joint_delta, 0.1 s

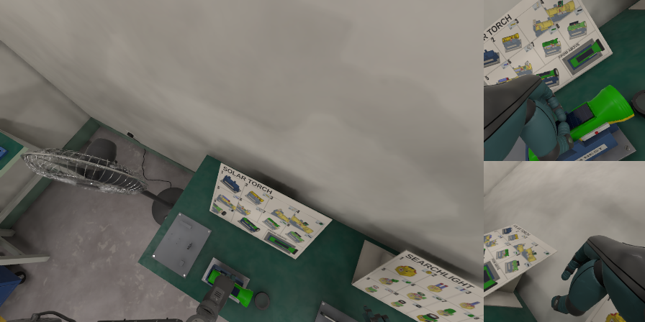R joints -37 65 -66 77 55 95 -19, 55 -399 999, 72 27 -64, 57 30 76, 17, tips 15 24 124, 15 69 125, 6 44 75, -10 40 66. L joints -13 37 -84 105 127 56 -92, 71 43 901, 2 -5 -100, -92 40 -4, 0, tips 17 -37 105, 19 -55 107, 6 -43 73, -10 -40 66. Torso joints 651. Base. Head 6 69. Camera 216 6 1789, 36 4 -93, 10 -99 0

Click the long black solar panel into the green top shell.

R500501500500500500500500t500500500i500500500m500500500r500500500 L501496501484497493509501t500499501i500498501m500500500r500500501 B500500500 E500500
